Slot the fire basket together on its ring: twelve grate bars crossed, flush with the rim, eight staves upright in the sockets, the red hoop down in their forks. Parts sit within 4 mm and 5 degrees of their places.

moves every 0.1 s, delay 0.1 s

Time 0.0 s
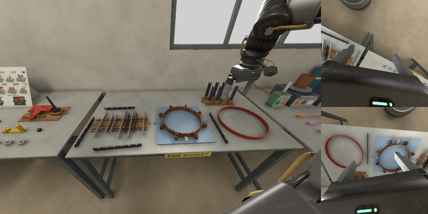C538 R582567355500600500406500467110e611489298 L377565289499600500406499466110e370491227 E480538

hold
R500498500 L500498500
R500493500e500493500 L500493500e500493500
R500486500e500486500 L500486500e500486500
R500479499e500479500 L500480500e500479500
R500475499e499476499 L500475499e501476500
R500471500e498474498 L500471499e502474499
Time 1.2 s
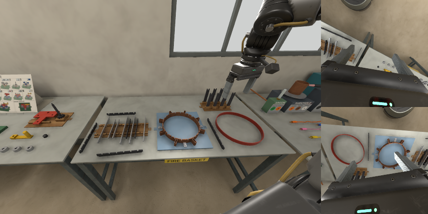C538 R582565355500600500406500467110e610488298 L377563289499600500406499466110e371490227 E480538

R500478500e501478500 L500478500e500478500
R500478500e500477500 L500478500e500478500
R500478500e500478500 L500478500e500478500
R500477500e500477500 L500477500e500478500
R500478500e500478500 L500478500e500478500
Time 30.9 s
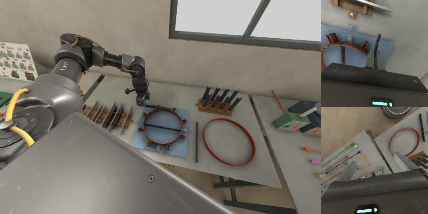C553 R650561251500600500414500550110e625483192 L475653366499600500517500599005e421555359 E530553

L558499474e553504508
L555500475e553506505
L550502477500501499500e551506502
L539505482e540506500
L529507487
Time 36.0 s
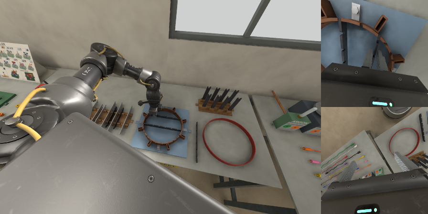C553 R650561251500600500414500550110e625483193 L491666356500600500519500598014e440565362 E530553

L500483500
L499474500500501500500
L496472499500502500500
L492476500500506500500
L487482499500510500500
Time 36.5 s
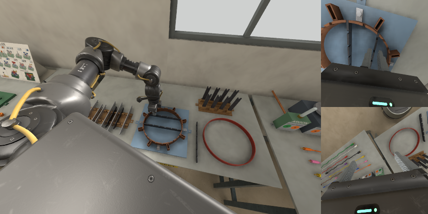C553 R650561251500600500414500550110e625483193 L490657356500600500520500598018e438560363 E530553

L481490499500515500500
L476495499500519500500
L473499499500521500500
L472500498500522501500
L472500497500521501500
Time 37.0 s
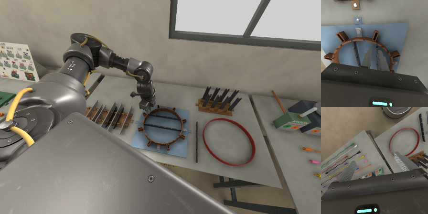C553 R650561251500600500414500550110e625483193 L480653355500600500547500588018e428556361 E530553

L472500498500522500500e474496493
L472500498500521500500e473496492
L472500499501522500500e474494492
L472500498501521500500e474498490
L472500498500522500500e472499489
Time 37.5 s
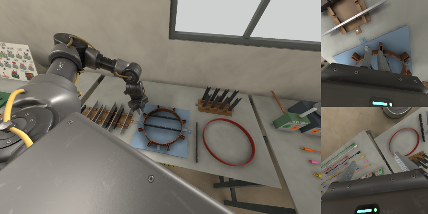C553 R650561251500600500414500550110e625483193 L467653354500600501576500565018e416554358 E530553

L473499498500521500500e472499488
L472501499500522500500e474497488
L473499499500521500500e475497487
L472500499500522500500
L473500498500522500500
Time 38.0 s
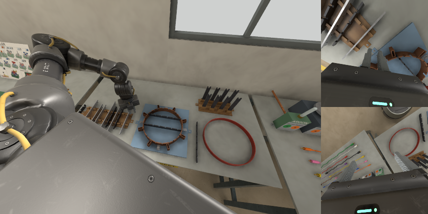C553 R650561251500600500414500550110e625483193 L452653354500600500595500531018e400553351 E530553

L472500498500522501500
L472500498501521501500
L473500499501521500500
L475500499500520500500
L478499499500518500500
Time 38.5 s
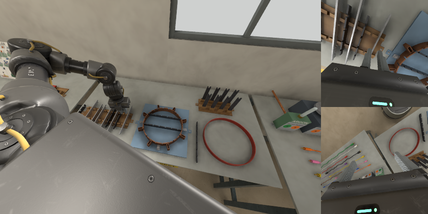C553 R650561251500600500414500550110e625483193 L440653353500600501600500499018e390553344 E530553

L483500499500514500500
L488500499500509500500
L494500499500505500500
hold
hold
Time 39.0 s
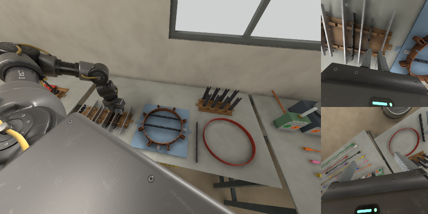C553 R650561251500600500414500550110e625483193 L434653352500600501598500481018e383553338 E530553

hold
hold
L491502502
L482504503
L468508505
L460511506
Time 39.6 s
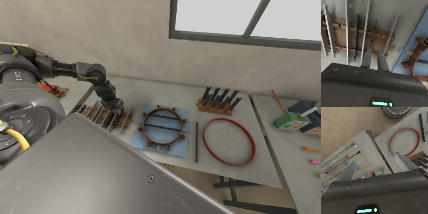C553 R650561251500600500414500550110e625483193 L429654353500600501598500481018e381553336 E530553

L459516506500500501500
L466520505
L480525504
L492527502
L499524500500500500500
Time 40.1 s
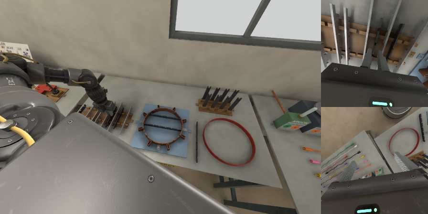C553 R650561251500600500414500550110e625483193 L414665356500600500598500481018e375556330 E530553

L500518500
L500510499
hold
hold
L500500500500500500482
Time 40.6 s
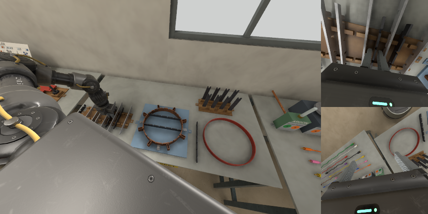C553 R650561251500600500414500550110e625483193 L414669355500600500598500481018e377558332 E530553

hold
hold
hold
hold
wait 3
L500492500
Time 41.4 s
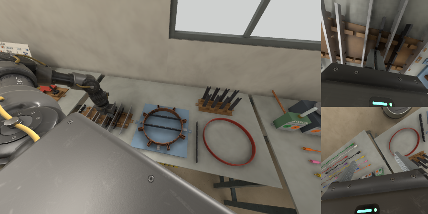C553 R650561251500600500414500550110e625483193 L414669355500600500598500481005e377558332 E530553

L500483500
L501472500
L502467499
L505469497500503500500
L510475495500506500500
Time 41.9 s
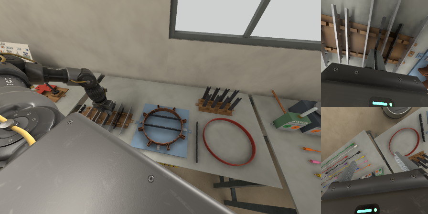C553 R650561251500600500414500550110e625483193 L414659355500600500598500481005e373555328 E530553

L519484491500510500500
L528489488500514500500
L535494484500518500500
L538498482499520500500
L540500480499520500500
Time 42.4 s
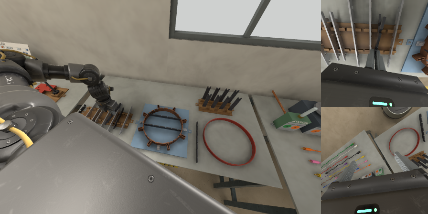C553 R650561251500600500414500550110e625483193 L426653350500600501592500460005e375554330 E530553

L540500481500520500500e529500529
L539500480500520500500e534499530
L540499480500521500500
L540499480500521500500
L540499481500521499500
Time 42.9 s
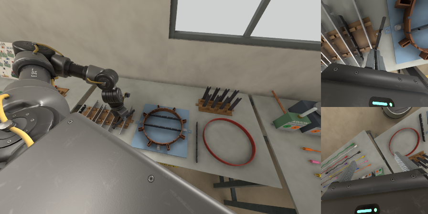C553 R650561251500600500414500550110e625483193 L445653340500600501572501431005e391555345 E530553

L539500481499520499500
L538500481499520500500
L539499481500520500500
L540499480500521500500e559503521
L540499480500521500500e560504517
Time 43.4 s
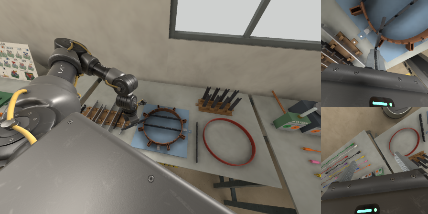C553 R650561251500600500414500550110e625483192 L464653331500600500545500411005e414558357 E530553

L539499481500520500500e560503513
L539500481500520499500e558504508
L539500481500520499500
L539499481500521500500
L538499481500521500500
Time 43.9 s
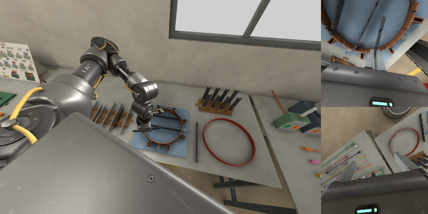C553 R650561251500600500414500550110e625483193 L483653322501600500512500401005e443560363 E530553

L536501482500519500500e555495496
L532503484500516499500e548492494
L524506489500512500500
L515508492500508500500
L506512496
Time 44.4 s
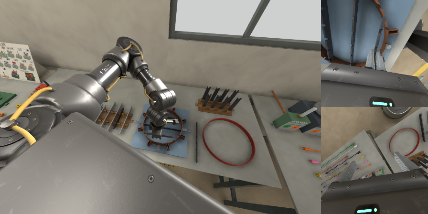C553 R650562251500600500414500550110e625483193 L499656315500600500483500401005e469560360 E530553

L502513499
L500509500
hold
hold
L500499500
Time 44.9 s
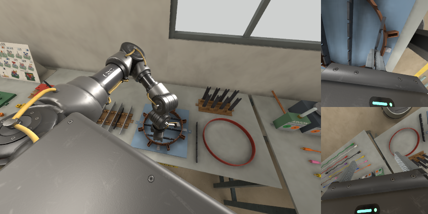C553 R650561251500600500414500550110e625483192 L500659314500600500482500402005e470564360 E530553

hold
hold
L500503500500501500500
L500507500
L500509500
L499508500
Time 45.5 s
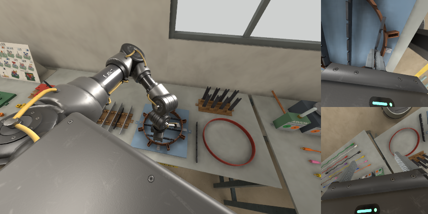C553 R650561251500600500414500550110e625483193 L500661314500600500481500402005e469565360 E530553

L499505497
L498503495
L499505495
L499507498
L500508499
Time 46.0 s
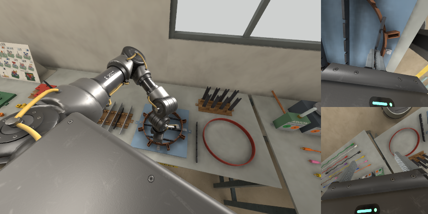C553 R650561251500600500414500550110e625483193 L499663314500600501481501402005e470567359 E530553

L500509501
L500507501
L500505501
hold
hold
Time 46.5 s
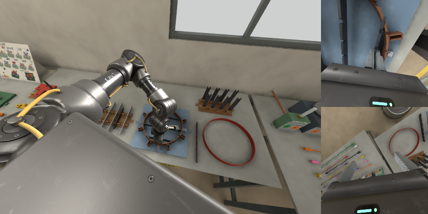C553 R650561251500600500414500550110e625483193 L499667314500600500481500402005e469571359 E530553

L500501500500500500513
hold
hold
hold
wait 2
L500491500
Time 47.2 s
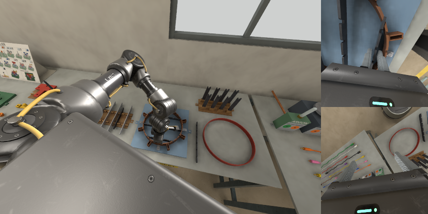C553 R650561251500600500414500550110e625483193 L499667314500600500481500402018e469571359 E530553

L499482500
L499474501
L497472502500498500500
L493476504499494501500
L488482508499490501500
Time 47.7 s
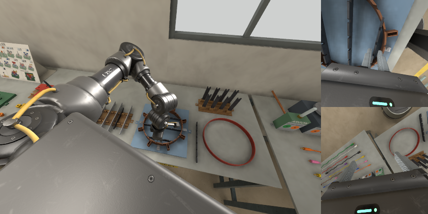C553 R650561251500600500414500550110e625483193 L499657314501600500483500401018e469564360 E530553

L482490512500486501500e478487506
L478494515500482500500e470489506
L476498516500479500500
L475499518500478500500
L475500518500478500500
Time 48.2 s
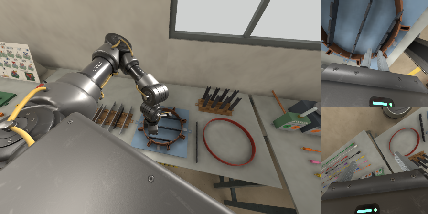C553 R650561251500600500414500550110e625483193 L490653321500600500511500401018e457557363 E530553

L474500517500479500500
L475500517500479500500
L475500517500479501500
L475500518500478501500
L474500518501478501500
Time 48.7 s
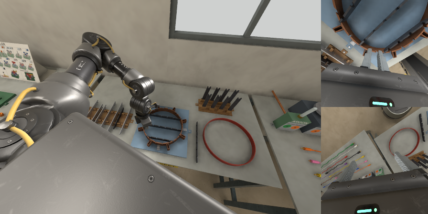C553 R650561251500600500414500550110e625483193 L477653329500600499545500411018e437556363 E530553

L474500518501479500500e463493493
L475500517501479500500e465494492
L475500517500479500500
L475500517500479500500
L475500518500479500500
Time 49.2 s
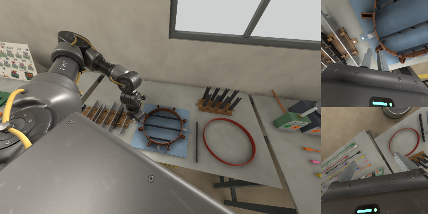C553 R650561251500600500414500550110e625483193 L464652338500600500576500435018e415553358 E530553

L475500518500478500500
L475500518500478500500
L475500517500479501500
L476500516500480501500
L479500514501482500500
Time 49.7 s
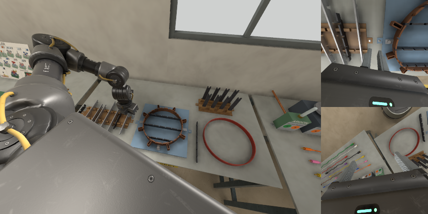C553 R650561251500600500414500550110e625483193 L452652347499600500594501467018e400553351 E530553

L484500511501487500500
L489500508500491500500e492495495
L495500504500495500500e498496498
Le499497500
L500500500
